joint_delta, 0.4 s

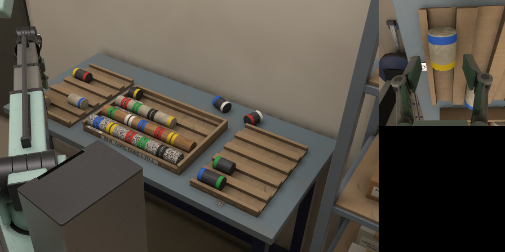R joints 34 92 137 137 0 -93 -41, 656 -410 61, 0 0 -100, 12 -99 0, 60. Torso joints 643. Base. Camera -827 426 1082, 52 -61 -60, -76 -65 1

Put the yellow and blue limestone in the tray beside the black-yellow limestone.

R500469500500500531505500 B500500500
